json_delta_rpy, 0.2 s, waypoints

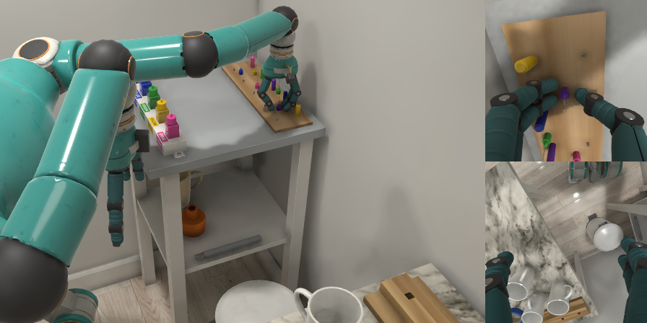R 331 -185 241, 0 0 -100, 0 100 0, 126, tips 0 -75 146, 12 74 147, -12 74 147. L 609 460 27, 1 -1 -100, -97 -25 -1, 20, tips 0 19 145, 12 -18 147, -12 -18 147. Base. Camera 504 -875 847, 1 80 -60, 100 0 2

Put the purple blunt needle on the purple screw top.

{"right": {"position": {"x": 0.1, "y": 0.4, "z": 0.1}}, "left": {"position": {"x": 0.3, "y": 1.0, "z": -1.8}, "rotation": {"roll": -0.3, "pitch": 0.4, "yaw": -0.2}, "grip": 0.12, "thumb": {"thumb_x": 0.0, "thumb_y": -4.0, "thumb_z": 0.0}, "index": {"index_x": 0.0, "index_y": 5.0, "index_z": 0.0}, "middle": {"middle_x": 0.0, "middle_y": 5.0, "middle_z": 0.0}}, "base": {"forward": 0.1, "left": 0.0, "turn_left": 0.0}}
